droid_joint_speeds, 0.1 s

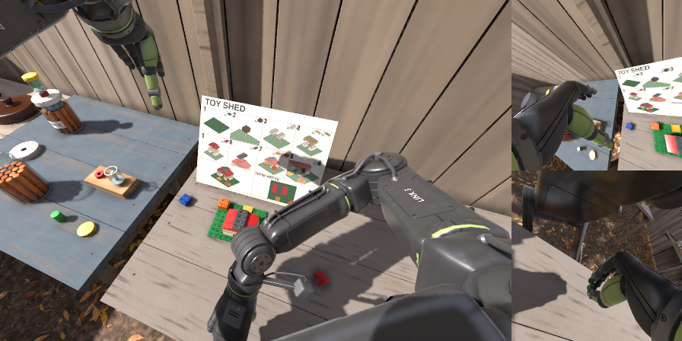R joints 61 26 -104 125 79 -57 -47, 145 0 68, -1 1 -100, -79 61 1, 7, tips 15 28 124, 23 50 125, 6 51 125, -10 40 62, -21 39 56. L joints 104 24 -74 94 -111 97 -114, 528 57 431, 0 0 -100, -100 0 0, 96, tips 15 12 123, 21 -106 124, 4 -106 125, -13 -107 122, -28 -104 102. Torso joints 429. Base. Camera 97 -20 653, 62 -17 -77, -26 -96 0

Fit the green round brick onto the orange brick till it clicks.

[0.13, 0.28, 0.28, -0.03, 0.16, 0.07, 0.24, 1.00, 0.000, 0.000, 0.000, -0.001, -0.013, -0.006, 0.000, 0.000, 0.000, 0.001, -0.001, -0.014, 0.000, 0.000, 0.000, 0.00, 0.00, 0.00, 0.00, 0.00, 0.00, 0.00, 0.00, 0.000, 0.000, 0.000, 0.000, 0.000, 0.000, 0.000, 0.000, 0.000, 0.000, 0.000, 0.000, 0.000, 0.000, 0.000, 0.000, 0.000, 0.000, 0.00]
